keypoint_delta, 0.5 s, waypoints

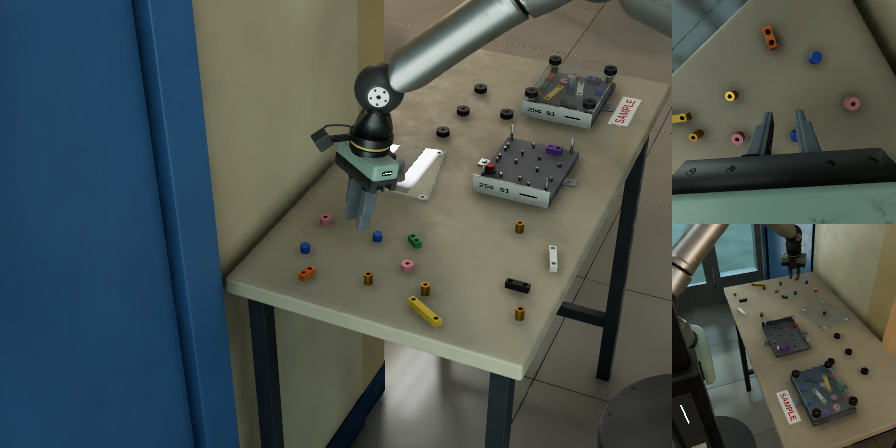R 9 978 1442, -17 98 -10, -51 0 86, 24. Camera 1849, -1 57 82, 100 3 0

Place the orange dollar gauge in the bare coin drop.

R422521448504498489489498478
